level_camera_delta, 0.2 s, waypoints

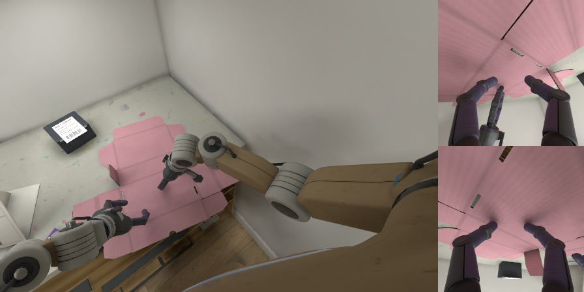R -170 635 368, -38 90 21, -44 3 -90, 47, tips 0 -33 146, 0 31 146. L -250 611 249, 6 78 62, -92 -20 34, 48, tips 0 33 146, 0 -32 147. Base. Head -27 52. Camera 655, 0 79 62, 100 0 0

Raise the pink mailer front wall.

R503514500502501497505t500500500i500504504 L524503471500516509501t500500500i500499500 B500500500
